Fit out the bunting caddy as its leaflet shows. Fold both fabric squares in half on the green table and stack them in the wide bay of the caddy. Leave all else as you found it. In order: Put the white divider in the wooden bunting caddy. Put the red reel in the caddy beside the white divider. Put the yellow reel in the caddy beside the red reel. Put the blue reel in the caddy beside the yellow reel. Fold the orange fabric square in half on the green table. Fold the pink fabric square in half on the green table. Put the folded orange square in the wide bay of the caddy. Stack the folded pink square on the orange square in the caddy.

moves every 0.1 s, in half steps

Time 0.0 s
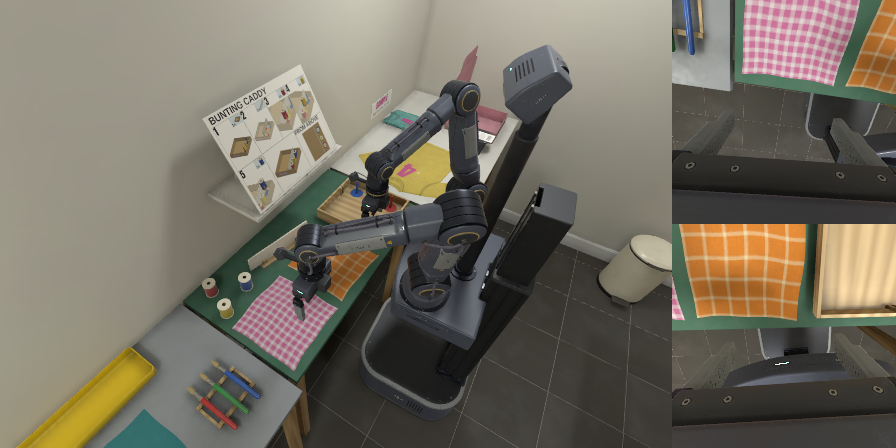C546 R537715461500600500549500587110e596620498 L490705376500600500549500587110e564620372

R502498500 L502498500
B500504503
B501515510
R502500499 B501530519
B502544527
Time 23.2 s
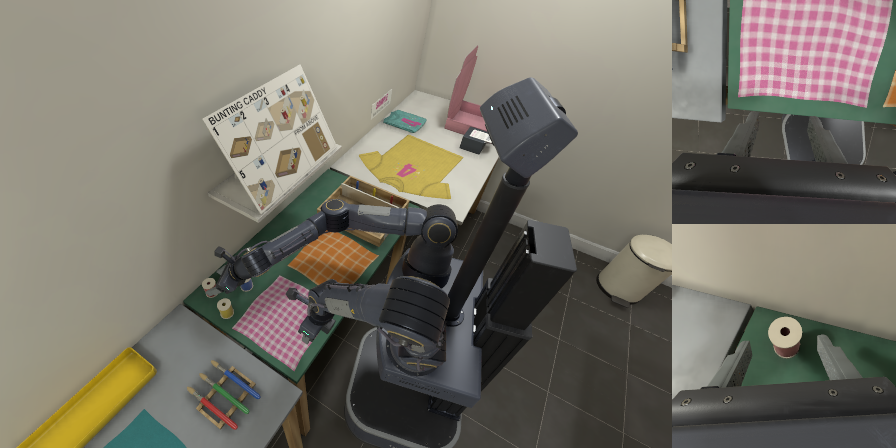C546 R404748419428568514519500598075e506709461 L488737369482598511553500585055e535623322

R471530509
R467538510
R471534509
R477526509
R486516505e495496478
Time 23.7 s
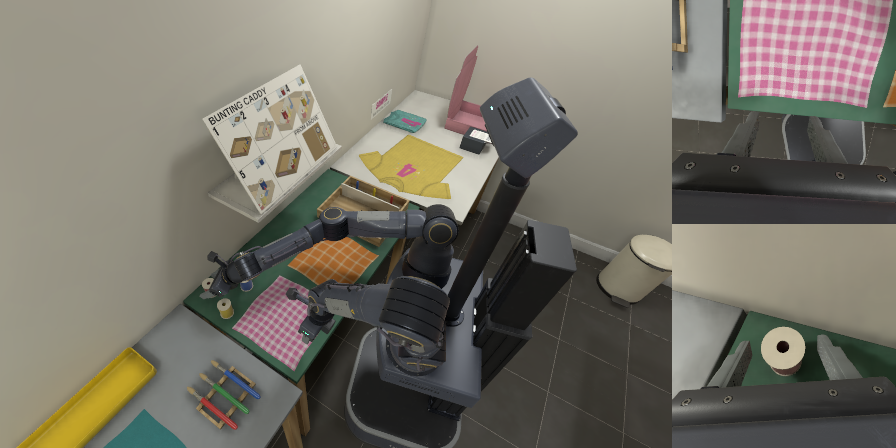C546 R396757421428568515519500598075e505712454 L488737369482598511553500585055e535623322

R495506503
hold
R501498502
R501498502500500500460
R502498500500500500460
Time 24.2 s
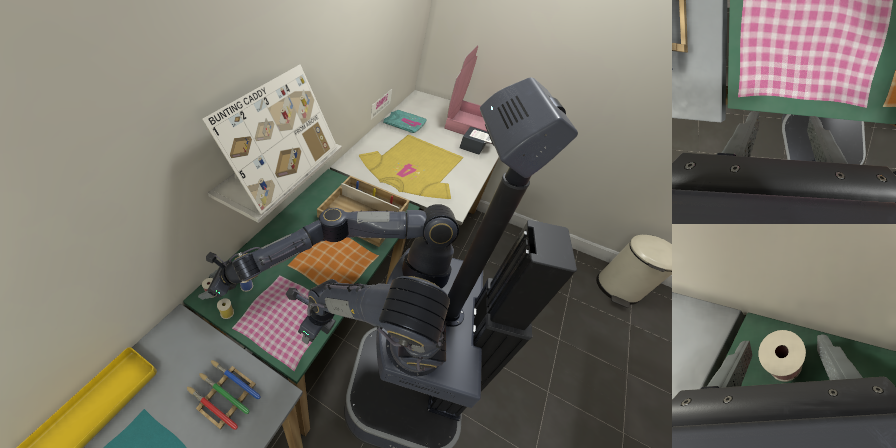C546 R395758421428568515519500598075e505711452 L488737369482598511553500585055e535623322

R502498500500500500460
hold
R504498501500500500473
hold
hold
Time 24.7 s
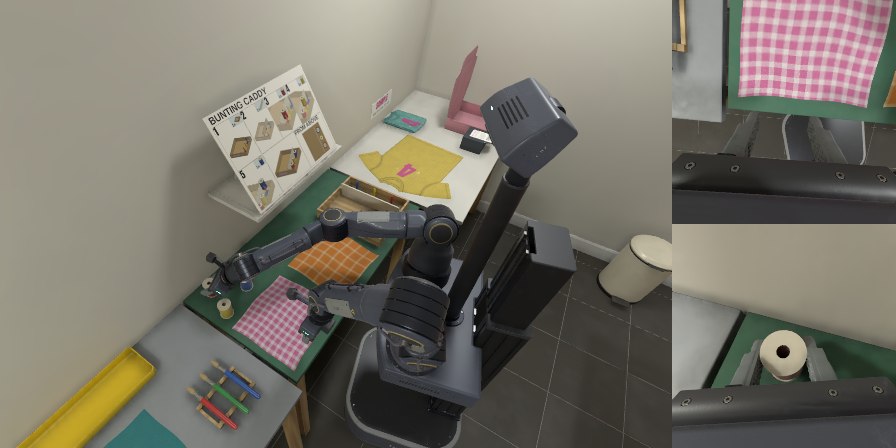C546 R395758421428568515520499598043e505711452 L488737369482598511553500585055e535623322

R502498500
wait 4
R503474503
R510448511
R530440530
R549446549e518482591
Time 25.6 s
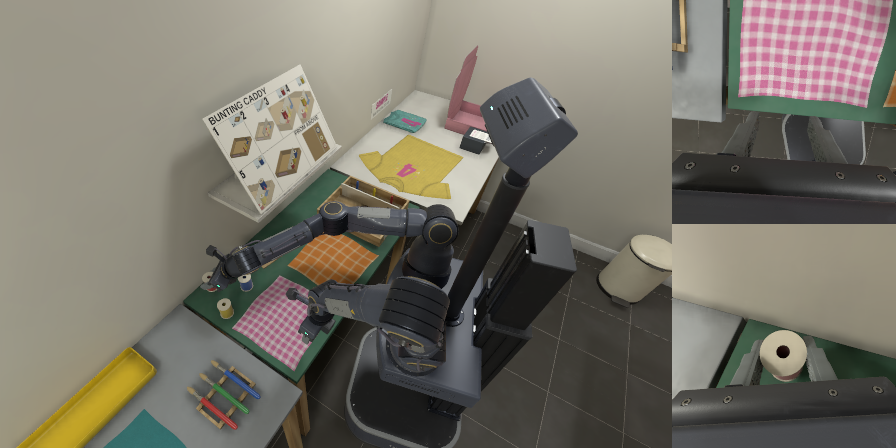C546 R397750424428568515519499598043e505706459 L488737369482598511553500585055e535623322

R566454564500498500500e533488614
R578462567498494500500e543492618
R584472566498490500500
R585476565500488500500
R587480565500486500500
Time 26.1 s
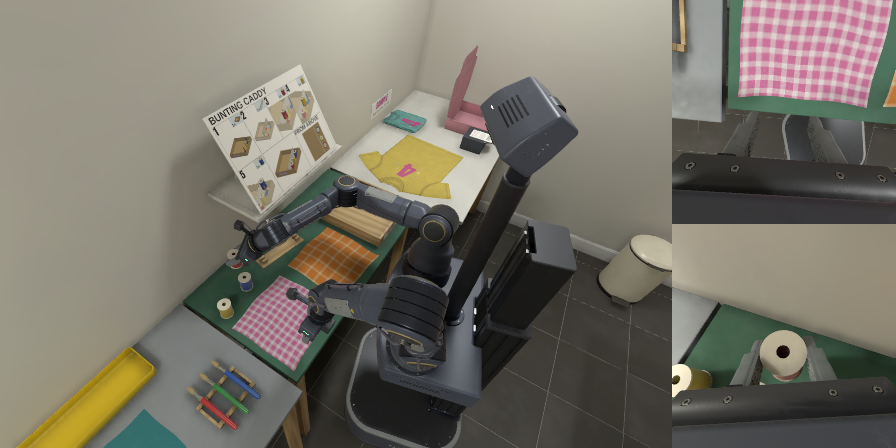C546 R417740441427568510513500599043e517703489 L488737370482598511553500585055e534622322

R588482561500486498500e574496593
R590484562500484498500
R588484561500484500500
R590484562498484500500e595492575
R592486560498484500500e602494569
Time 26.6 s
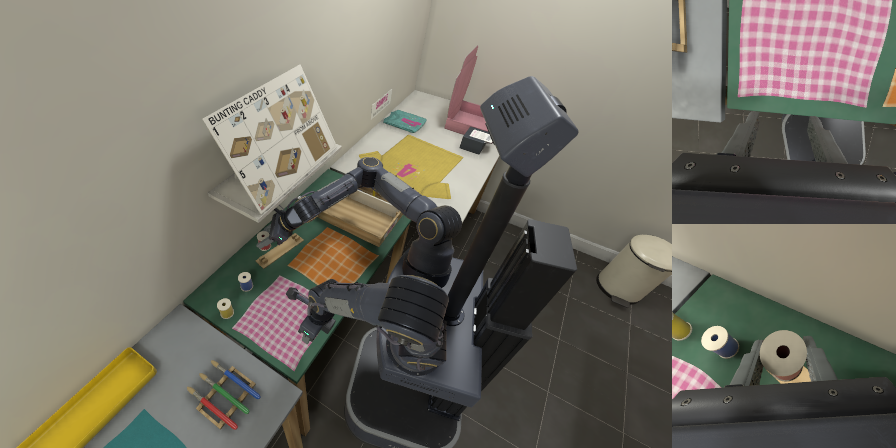C546 R441736458427568499499500600043e540701512 L488737370482598511553500585055e534622322

R594486561500484500500e613490561
R591486558500486500500e611488550
R591488556500486500500e617488542
R593490558500484500500e626484533
R591490556500484500500e628488524
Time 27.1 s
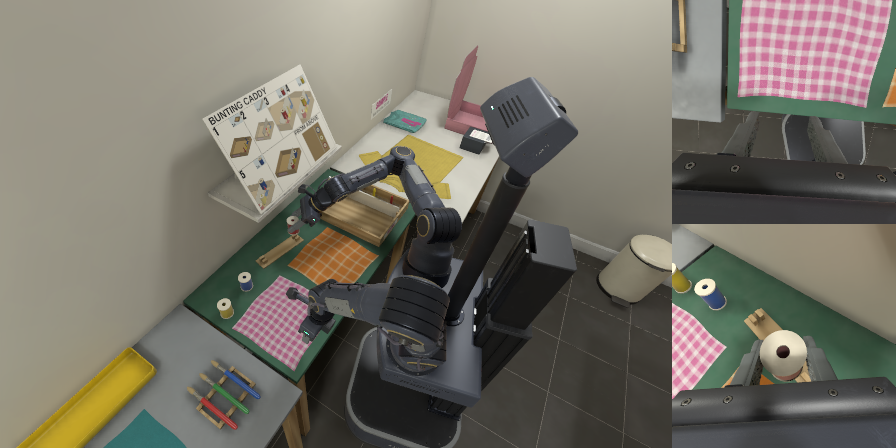C546 R466734474428568489485499599043e571697526 L489737370482598511553500585055e534623322

R591488556500486500500e629496514
R593490556500486500500
R591492556498484500500
R593492556498484500500e622518483 Le502500500
R592492554500486500500e613534477
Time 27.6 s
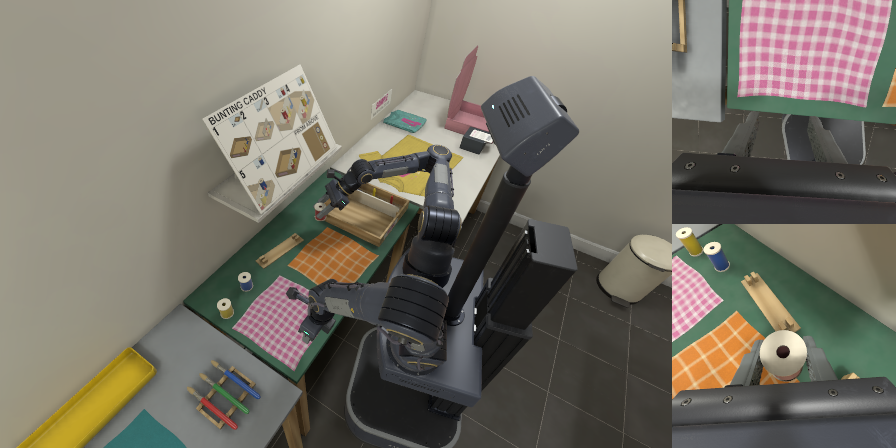C546 R490731489430568479471500596043e606698526 L489737370482598511553500585055e534622322

R592494552500486500500
R594494552500484500500
R594496554500484500500
R594496554500484500500e574542459
R596498553500486500500
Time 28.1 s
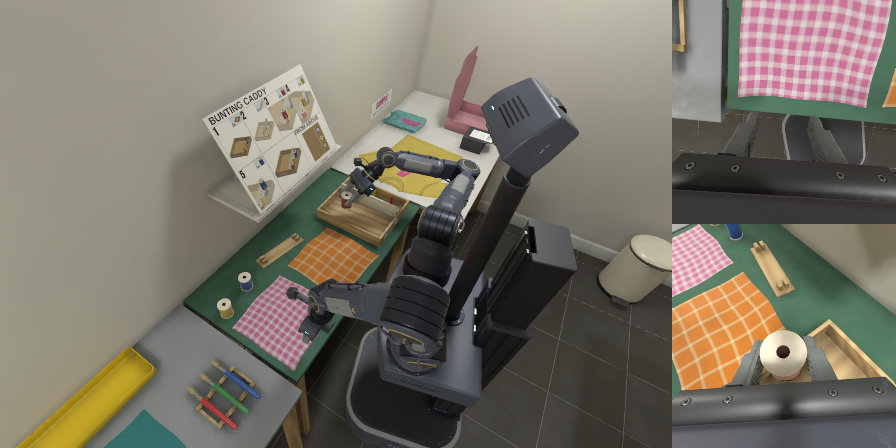C546 R516730504433568470458500591043e631707515 L489737370482598511553500585055e534623322

R595500550500486500500
R597500551500484500500
R598502553498484500500
R598504551498484500500e533516469
R596508547500486498500e525516473
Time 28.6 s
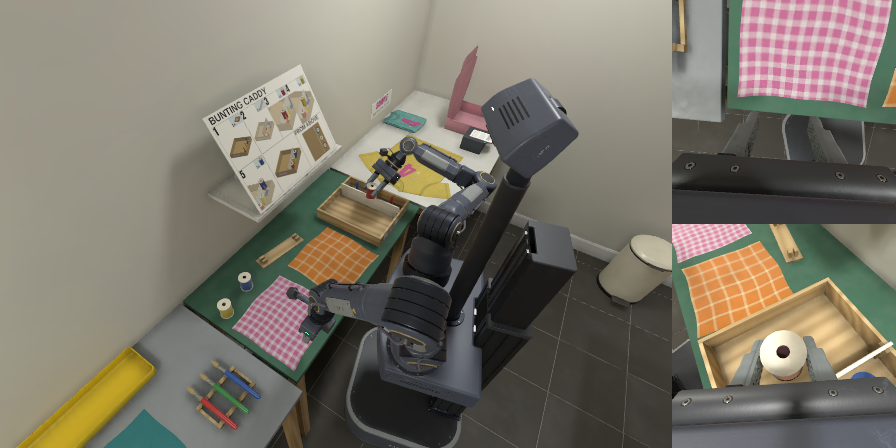C546 R542731518438568460446500584043e644712505 L489736370482598511553500585055e535623322

R590512543500488498500
R581516537500490498500
R564518526
R547516518
R532512510
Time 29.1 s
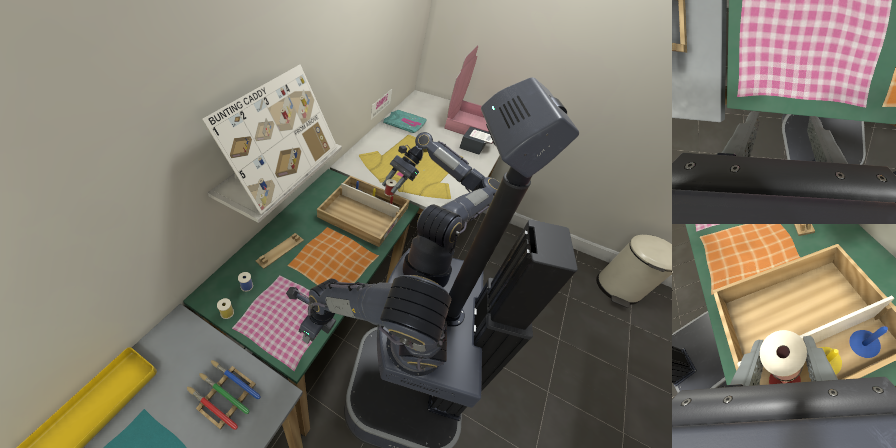C546 R561735527441568456440500580043e649714499 L489736370482598511553500585055e534623322

R519508505
R508504502
hold
R500498498500498500500
hold
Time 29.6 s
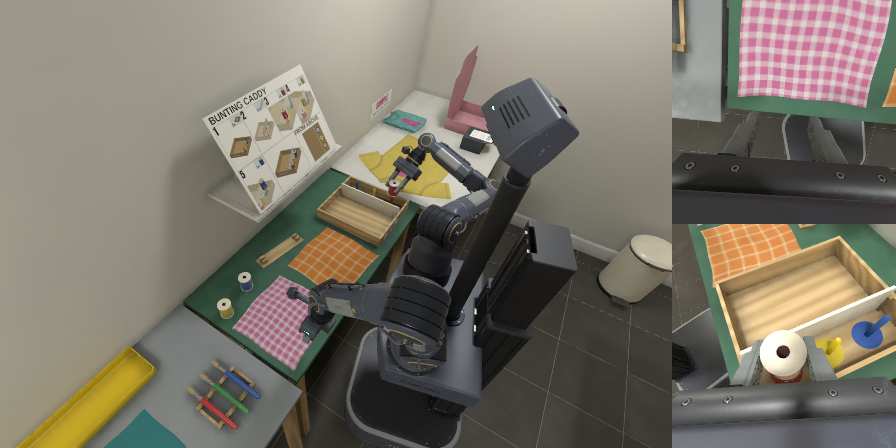C546 R564736528442568456440500580043e650714498 L489736370482598511553500585055e534623322

R500498498500500500500
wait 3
R499498498
R497498495
hold
hold
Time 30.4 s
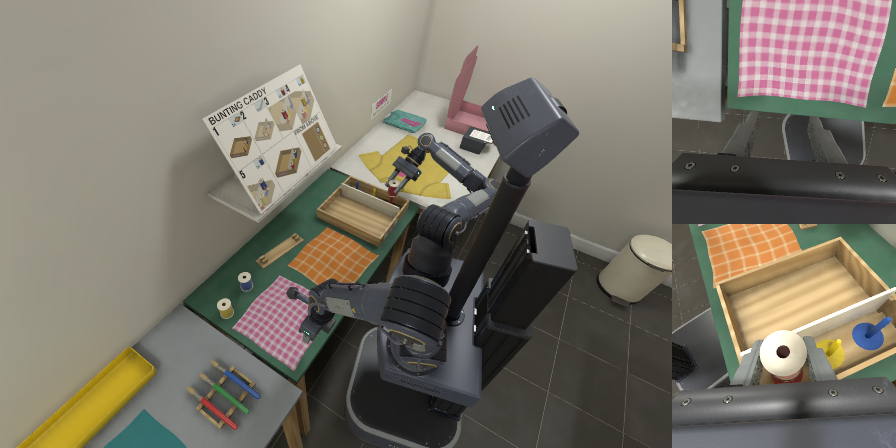C546 R563736527442568456440500580043e650714498 L489736370482598511553500585055e534623322

hold
R503504497
R503512497
R503516497
R500520498
R500526498e497520497
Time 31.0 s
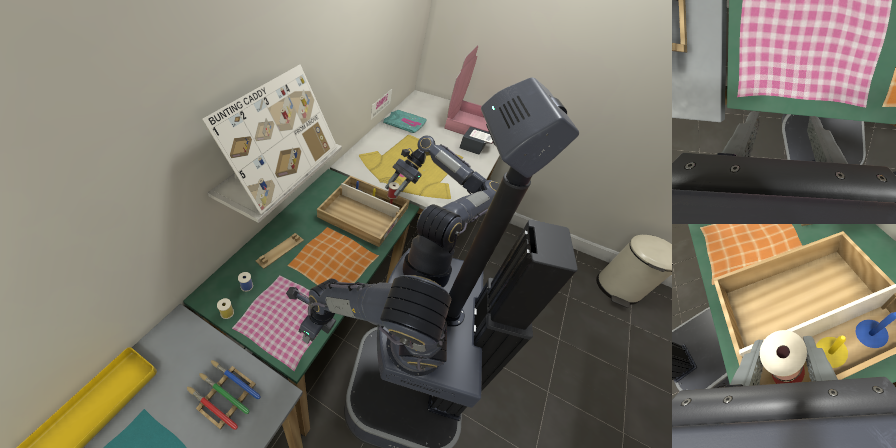C546 R564740527442568456440500580043e650716497 L489736370482598511553500585055e534623322

R500532498e497524495
R500544498e498528491
R500556498e498530491
R500552498e498528491
R500542498
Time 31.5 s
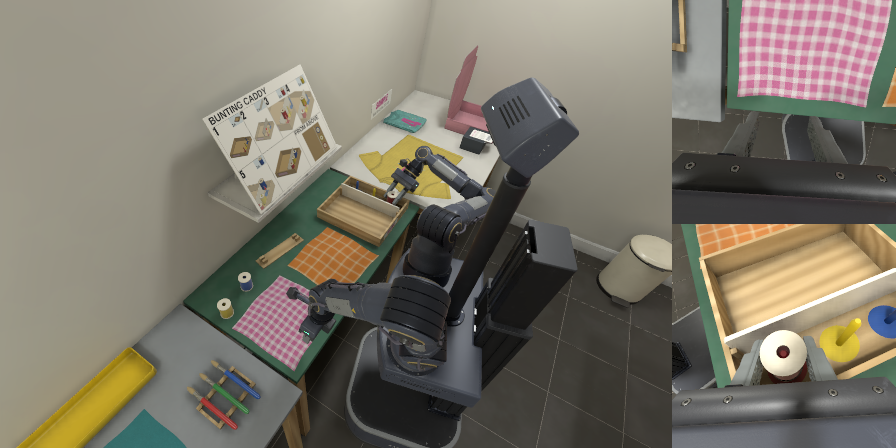C546 R564752527442568456440500580043e650724495 L489737370482598511553500585055e534623322

R500528500
R500516498
hold
hold
R500502498500500500519
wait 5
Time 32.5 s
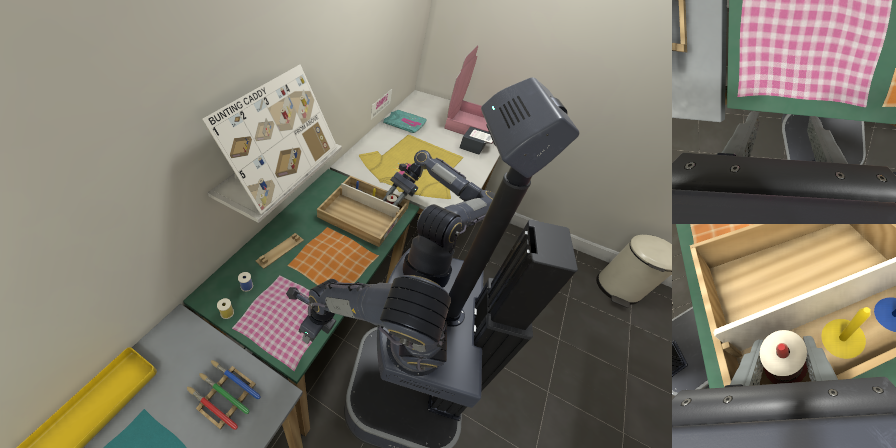C546 R564756527441568456440500580043e650726495 L489736370482598511553500585055e534623322

hold
hold
hold
hold
R500492498
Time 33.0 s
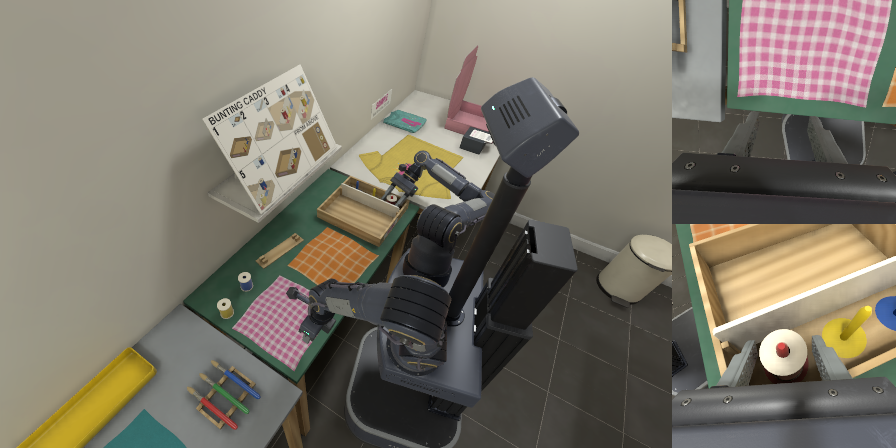C546 R564756527441568456440500580062e650726495 L489736370482598511553500585055e534623322

R500472498
R500450498500500500513
R500442498e501470511
R499448498e500478508
R485460486e501486504
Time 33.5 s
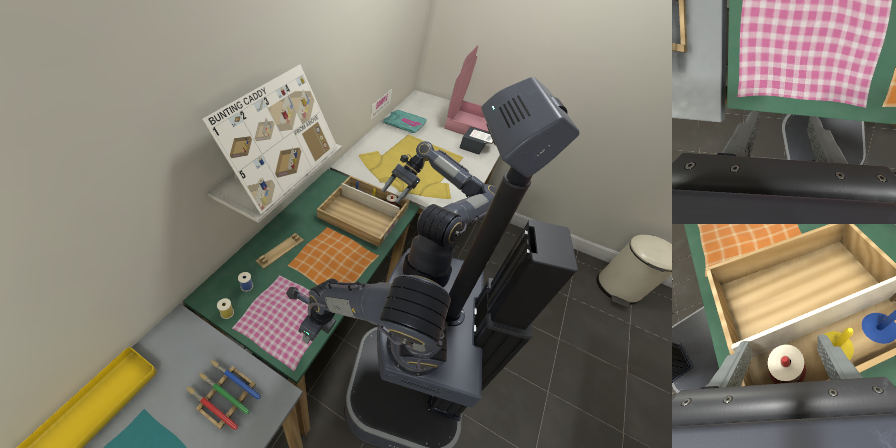C546 R563744527441568456440500580075e650720496 L489736370482598511553500585055e534623322

R470474472e499494504
R450484454500502498500e494496509
R433486438501504496500e491496512
R425488430501504496500e485498517
R421490429502504499500
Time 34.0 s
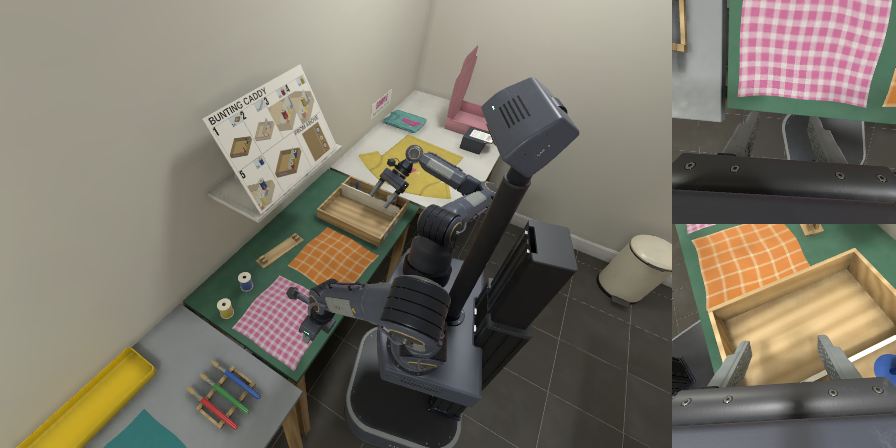C546 R547740512442570458442501582075e648718499 L489736370482598511553500585055e534623322

R421492429502504499500
R421494429500504498500
R421494429500504498500e456488543
R421496429502506499500e445486546
R421496427502506499500e436480550
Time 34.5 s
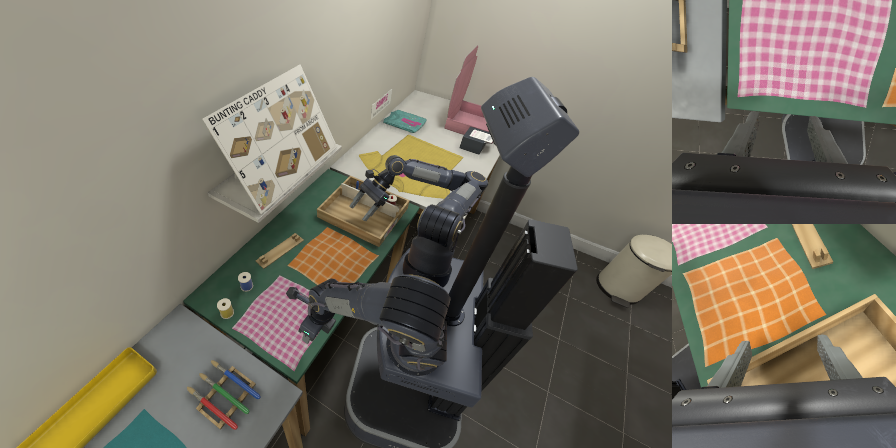C546 R525739493442572462446501584075e637715510 L489736370482598511553500585055e534623322

R423496427501504496500e422474555
R419498428501504496500e405470557
R419498428502504499500e399468551
R419498426502504499500e387468546
R423498429502504499500e380470536 Le499502498
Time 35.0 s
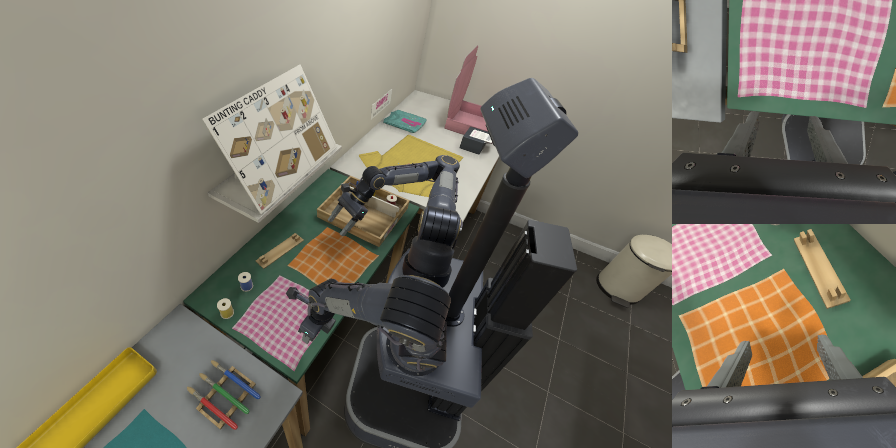C546 R504739473443574465449501586075e612706524 L489737370482598511553500585055e535623322

R421500429502504499500e368474525
R422500431502506499500e370478515
R421500429501506496500e363482503
R421500429501504496500e364488491
R421500429502504499500e369492480
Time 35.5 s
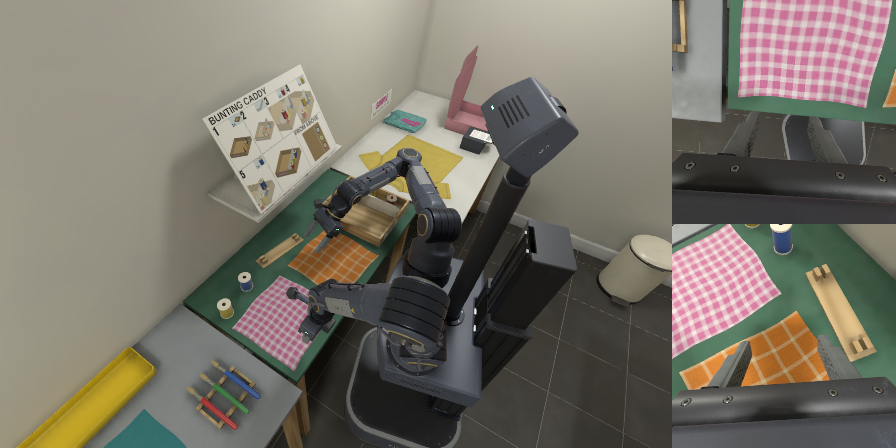C546 R482740454444577468452501588075e575701526 L488736370482598511553500585055e534623322

R422502431502506499500e375494471
R422502431e378496459
R421504429502504499500e386498453
R421504429503504497500e389502441
R420504431501504496500e399502435
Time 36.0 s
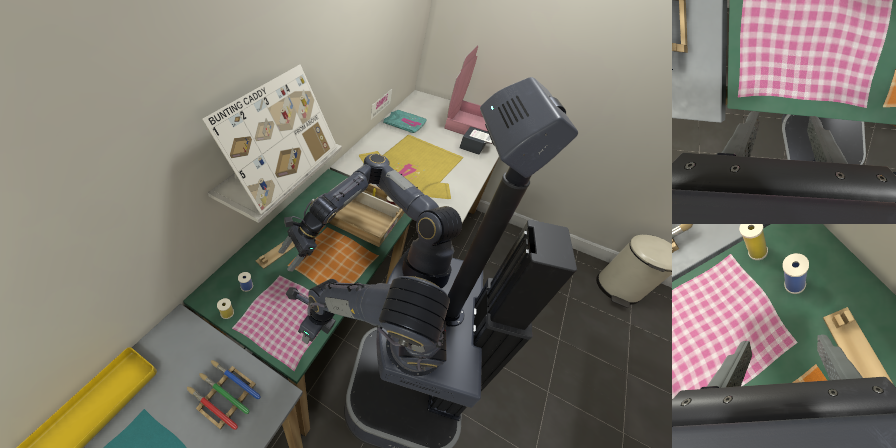C546 R460741435445579472456501590075e543700515 L488737370482598511553500585055e534623322

R422506431500506498500e407502434
R422506431502506499500e415504427
R420508431502504499500e421504420
R420510433500504498500e430504418
R419510435500504498500e435504414
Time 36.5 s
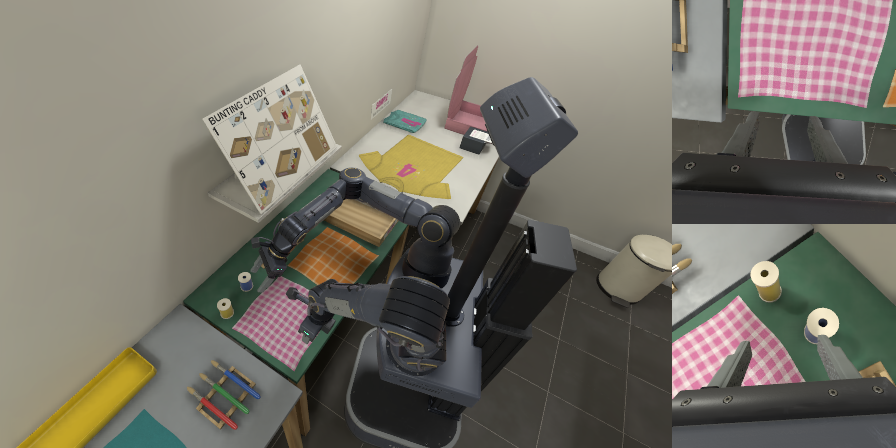C546 R438744416446580475460501592075e520700494 L488736370482598511553500585055e534623322

R423512437502504499500e444506412
R430512443502504499500e450508411
R439512454e462508422
R454510468500502500500e474510440
R467508477500502500500
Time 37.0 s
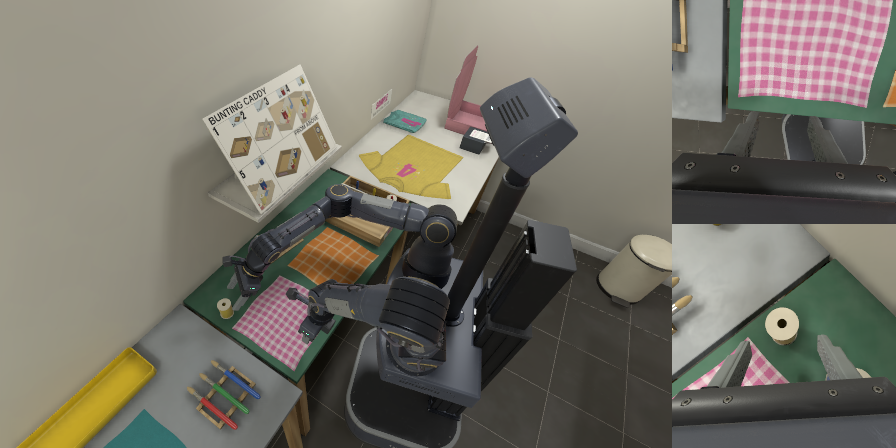C546 R422747403447582478462500593075e509702473 L488736370482598511553500585055e534623322

R479504486
R489502493
R497500497
R500498500500500500500
hold
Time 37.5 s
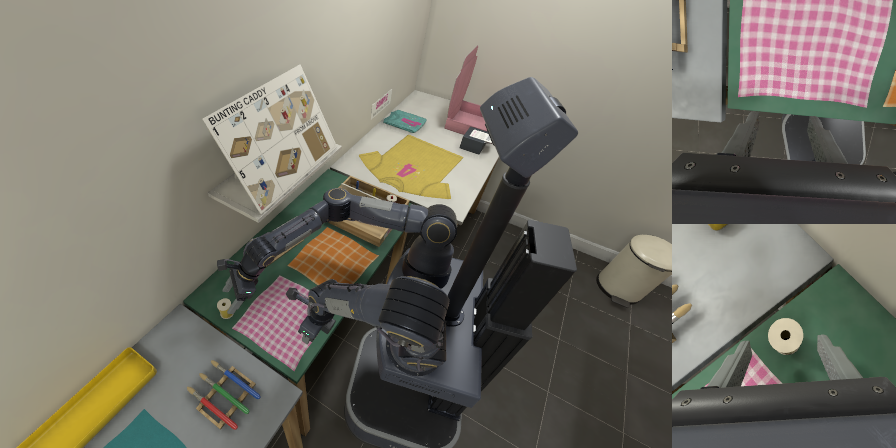C546 R419748401447582478462500593075e507702468 L488737370482598511553500585055e534623322

hold
R502498500
hold
hold
hold
R503498503
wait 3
R493516496
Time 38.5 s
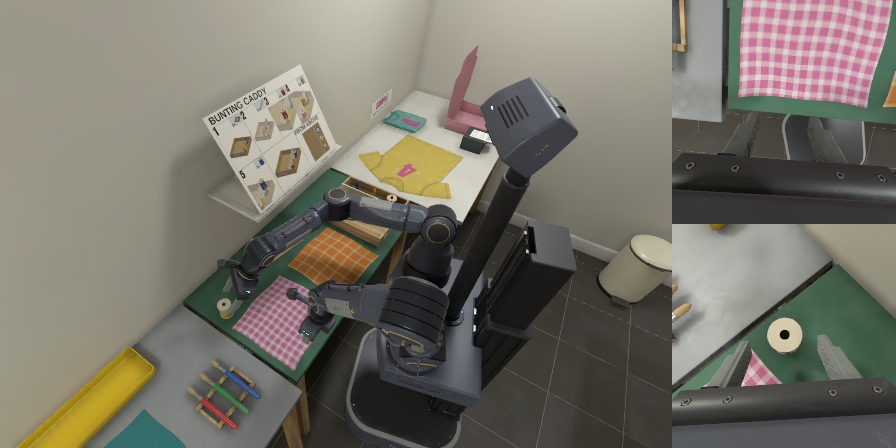C546 R419748401447582478462500593075e507702468 L488737370482598511553500585055e534623322

R481534493
R475542492
R477538492
R483528494
R491518496
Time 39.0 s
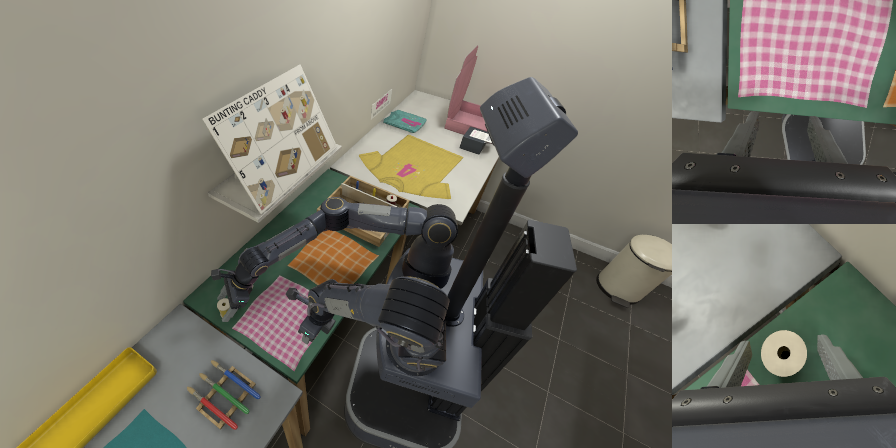C546 R413758399447582478462500593075e506707461 L488737369482598511553500585055e534623322

hold
hold
hold
R502498500500500500460
R502498500500500500460
R502498500500500500460
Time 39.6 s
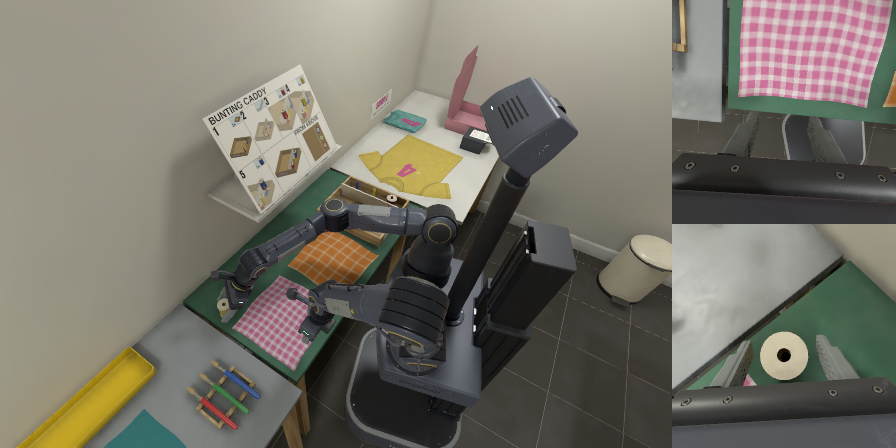C546 R413759399447582479462500593064e505707460 L488737369482598511553500585055e534623322

R502498500500500500462
hold
R502498500
hold
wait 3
R508476502e504498509
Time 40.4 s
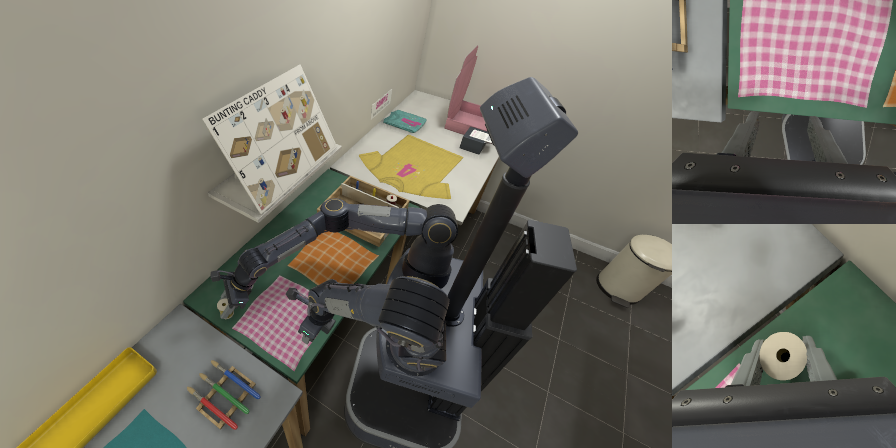C546 R413759399447582479462500593042e505707460 L488737369482598511553500585055e534623322

R519456507
R542452523500498500500
R566458539500496500500
R581468553500496500500
R588474561500496500500e545490600
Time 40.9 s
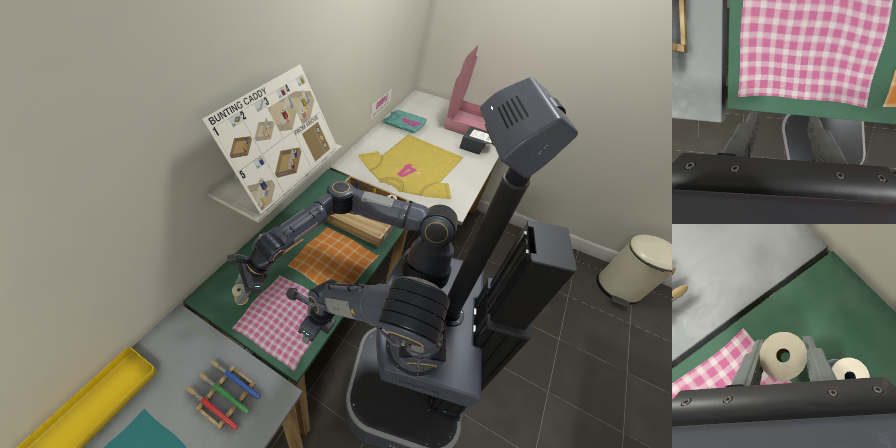C546 R428748408447582478460499592042e510702476 L488737370482598511553500585055e534623322

R590478568500496500500e552496598
R587480571499496498500e561494596
R584482575500496498500e565490588
R584484577500496498500e572490584
R581484574500494500500e576492577
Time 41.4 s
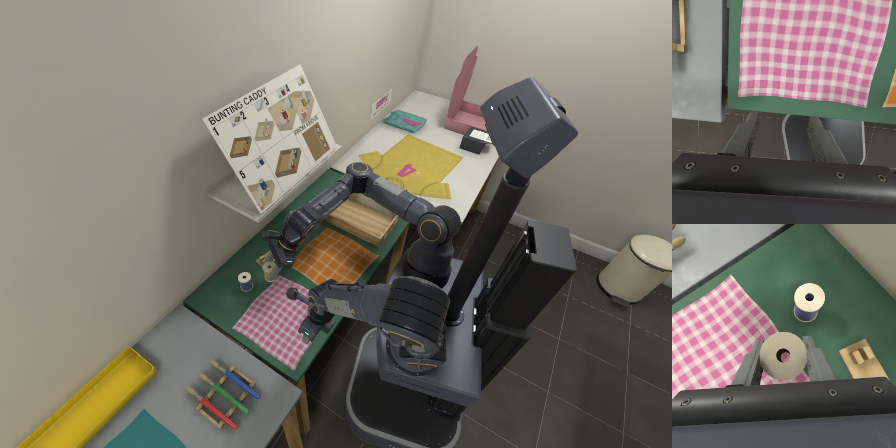C546 R450743427448582475457500590042e527700501 L488737370482598511553500585055e534623322

R580484578500494500500e583492572
R579484580e590492568
R577486579500496498500e596496563
R577486581500496500500e603496557
R575486581500496500500e609496550
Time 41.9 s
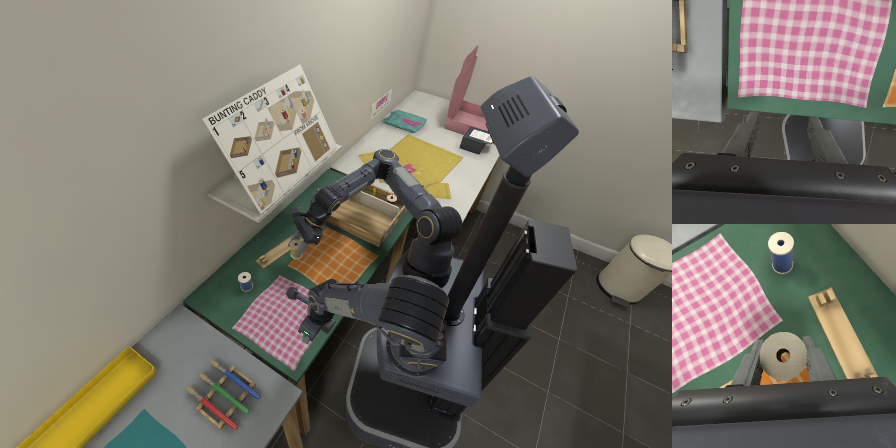C546 R471739449449582473454500589042e552698519 L488736370482598511553500585055e534622322

R574486582500496500500e614498541
R576486585500494498500e619500534
R574486584e616502523
R570486582500496500500e616508515
R572488584500496500500e618512507
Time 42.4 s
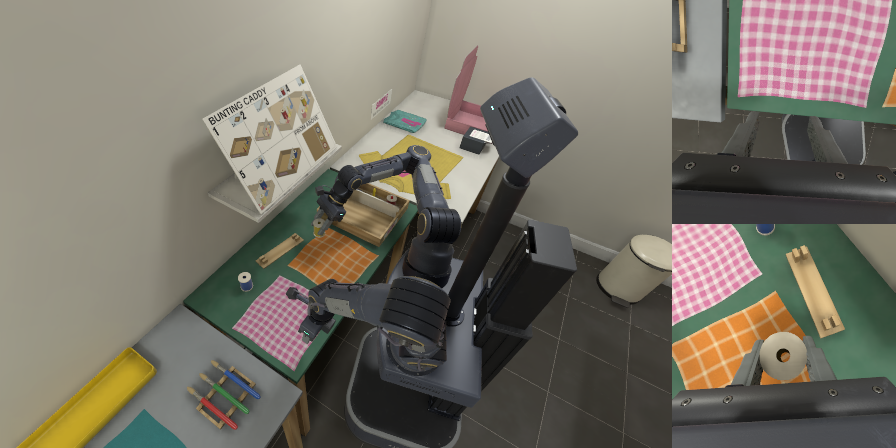C546 R490736472450582471450500587042e583698527 L488736370482598511553500585055e534623322

R570490582500496500500e608514498
R570490583500496500500e603512491
R570490583500496500500e593516484
R569488585500496500500e587516481 Le500500500
R568490583500496500500e574518477
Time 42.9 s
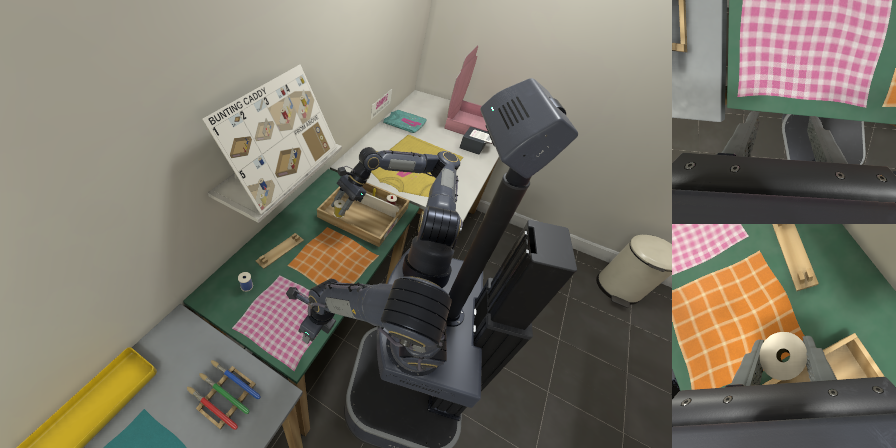C546 R509733495451582469447500585042e611702524 L489736370482598511553500585055e535623322

R567492585500496498500e565514477
R570494583500496498500e560512476
R570494583500496500500e549510477
R569496585500496500500e545508478
R569498585500496500500e533508482
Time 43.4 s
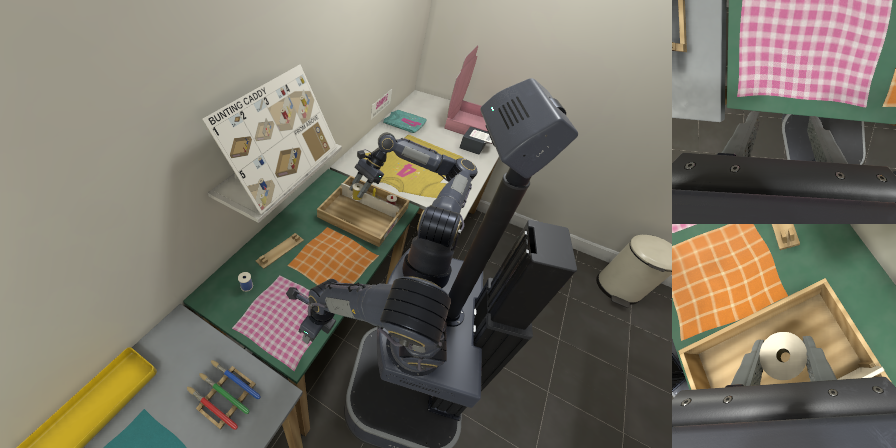C546 R528732518452582467443500582042e627706518 L489736370482598511553500585055e535623322

R568500583502496500500e527506484
R565508576502496500500
R563512569500496498500
R555516553
R541520535500498498500
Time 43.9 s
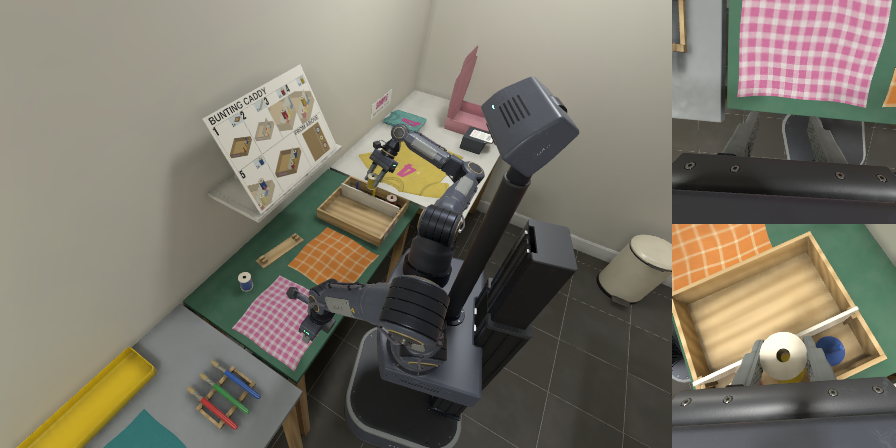C546 R544735537454582465441501581042e633707514 L489736370482598511553500585055e534623322

R528516521502498500500
R517510513
hold
R502500499
hold
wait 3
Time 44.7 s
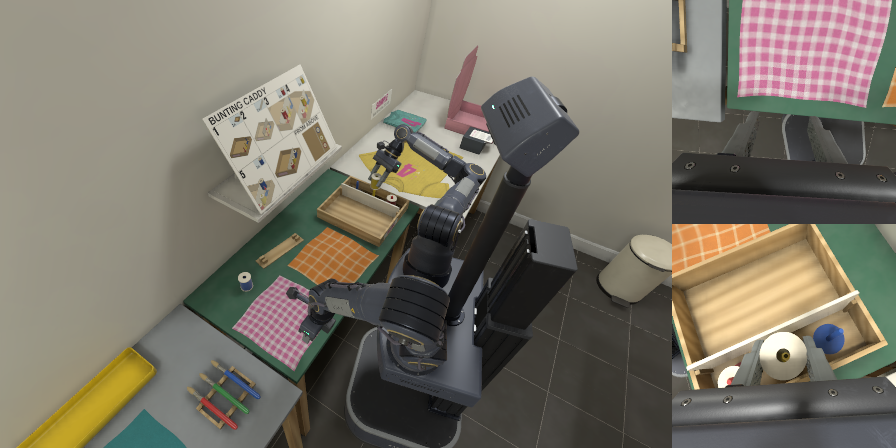C546 R547737539454582466440500580042e634708513 L489736370482598511553500585055e534623322

R497496495e498504501
Re495506503
hold
hold
hold
R502504499
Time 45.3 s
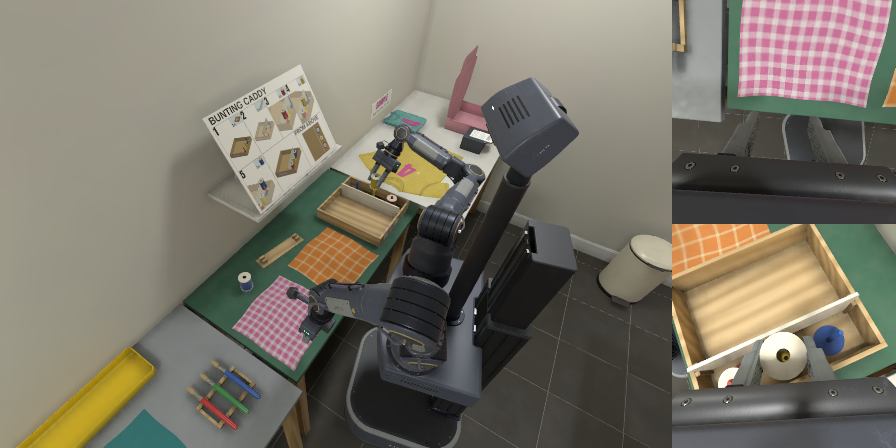C546 R546737539454582466440500580042e634709513 L489736370482598511553500585055e534623322

R502510499
R500516498
R500518498
R500524498
R500532498
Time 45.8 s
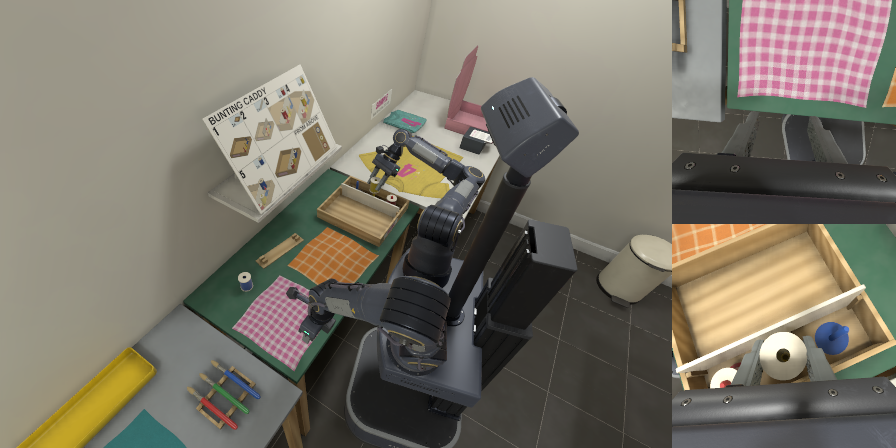C546 R546743539454582466440500580042e634711513 L489736370482598511553500585055e534623322

R500544498
R500554498e500532494
R500552498e498536493
R500542498
R500528498
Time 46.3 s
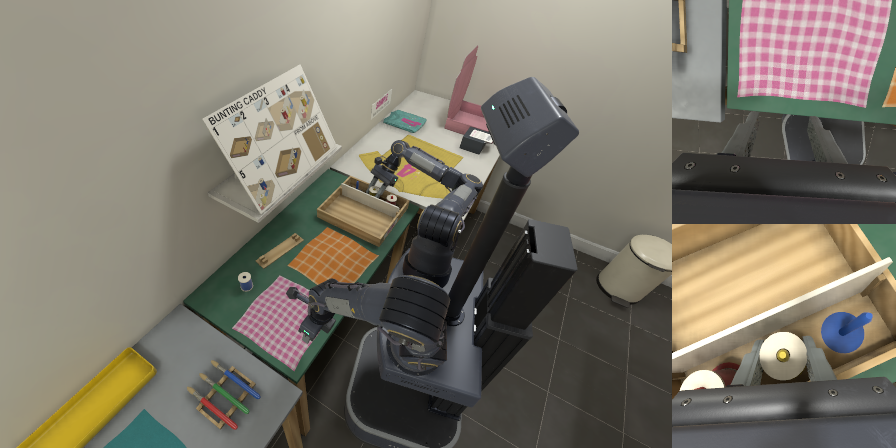C546 R546756539454582465440500580042e634719511 L489736370482598511553500585055e534623322

R502514499
hold
hold
R502502499500500500520
hold
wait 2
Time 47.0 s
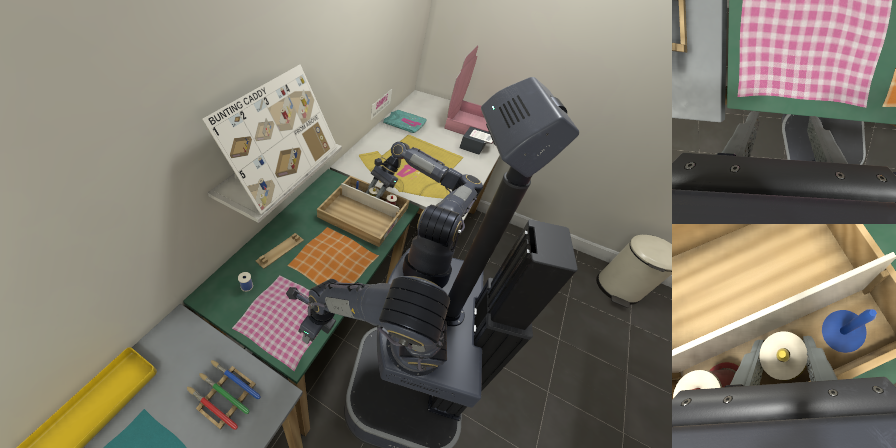C546 R546757539454582466440500580050e634719511 L489737370482598511553500585055e534623322

hold
hold
R501482496
R501458496
R500440498500500498513
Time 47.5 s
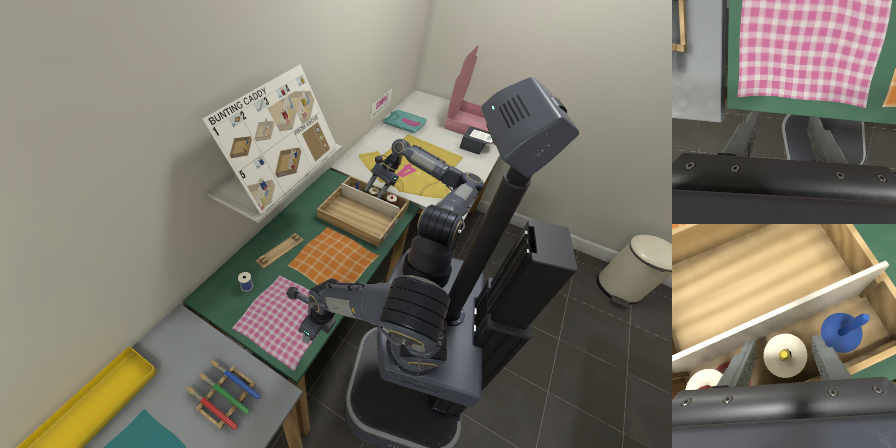C546 R547752539454582466440500580062e635717511 L489736370482598511553500585055e534623322

R499434498e495466511
R492440492e494478509
R479454478
R460470461
R441482440
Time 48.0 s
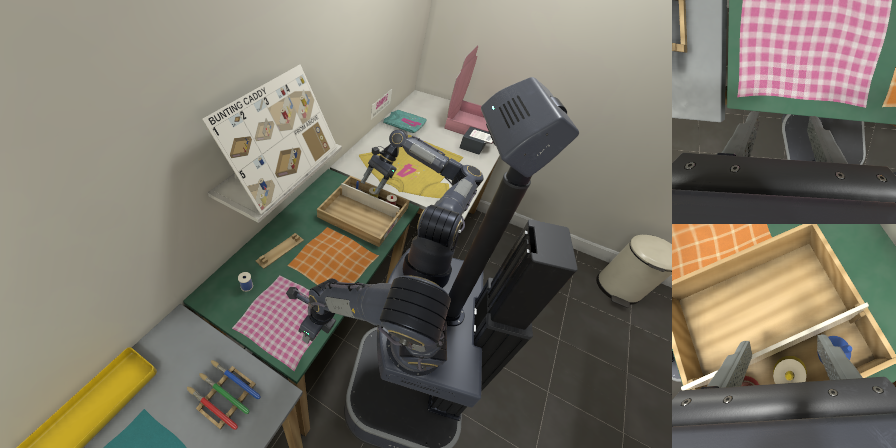C546 R540740533454582466440500580075e633711514 L489736370482598511553500585055e534623322

R428492426500502502500e476502515
R425498421500506502500e471506516
R425500419500508500500e469504517
R429502422500508500500e458500520
R427502422500508500500e453496523
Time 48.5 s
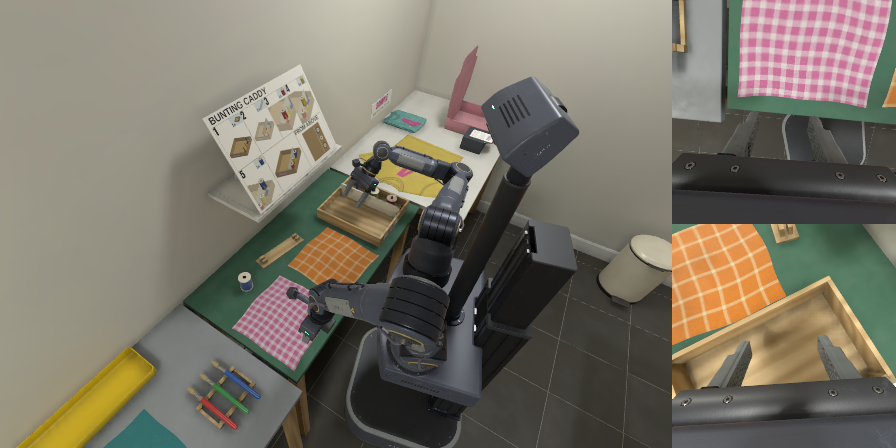C546 R520740512452582468445500584075e624711518 L489736370482598511553500585055e534623322

R427504422500508500500e449496524
R427504420500508502500
R427504420500508502500
R429504422500508500500e420488523
R427506420500508500500e408490520
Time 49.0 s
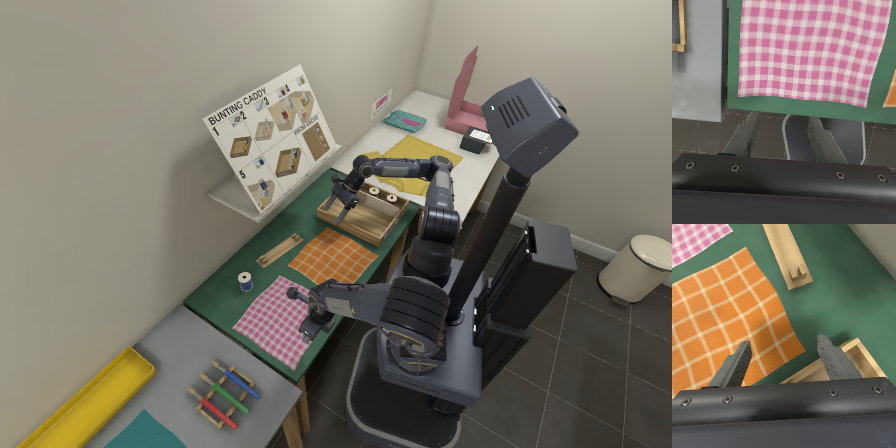C546 R500742491450582472451500587075e606708525 L489737370482598511553500585055e534623322

R427506422500510500500e405492516
R429504422500510502500e401492508
R427504420500508502500e396494503
R427506422500508500500e388494495
R425506421500508500500e382492485
